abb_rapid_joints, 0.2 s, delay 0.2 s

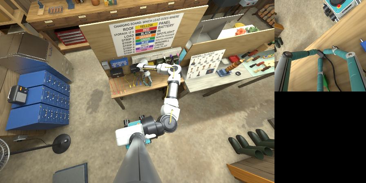R joints 95 34 -121 85 109 -91 23, 497 -290 19, -48 -20 -85, 79 33 -52, 20, tips 0 -17 200, 15 8 200, -14 8 199. Torso joints 428. Base. Camera 40 -22 1048, 36 -9 -93, -24 -97 0
MoveAbsJ [94.7,34.3,-120.5,85.4,109.3,-91.1,22.9], vmax, fine, tool0;
g_MoveTo 20.5;
Set_thumb [0.0,-16.7,199.6];
Set_index [14.8,8.3,199.9];
Set_middle [-14.0,8.5,199.1];
Set_torso [427.9];
Set_base [0.0,0.0,0.0];

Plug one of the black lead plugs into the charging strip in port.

MoveAbsJ [94.2,34.2,-120.5,85.0,109.1,-90.8,23.0], vmax, fine, tool0;
g_MoveTo 0.0;
Set_thumb [0.0,0.6,193.4];
Set_index [-7.4,-4.2,191.5];
Set_middle [6.3,-3.7,191.4];
Set_base [0.0,0.1,0.0];
